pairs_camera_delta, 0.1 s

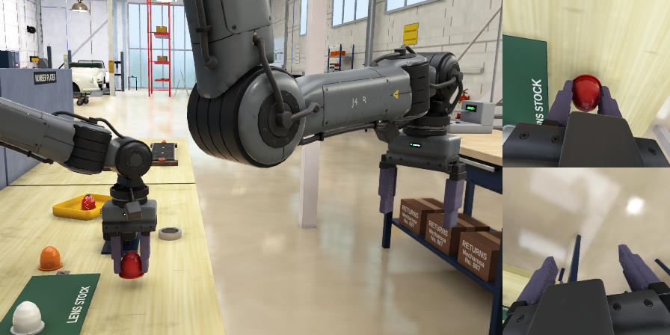R 259 69 765, -2 98 19, 71 15 -69, 94. L -228 185 931, -2 98 19, 99 0 12, 40. Base. Camera 407, 2 -98 -19

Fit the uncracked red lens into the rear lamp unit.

R: position x=+0 y=+0 z=+0 | L: position x=-4 y=-47 z=+6 rotation rx=+0.1 ry=-3.6 rz=-0.7 grip=-3 | base forward=+0 left=+0 turn_left=+0.0
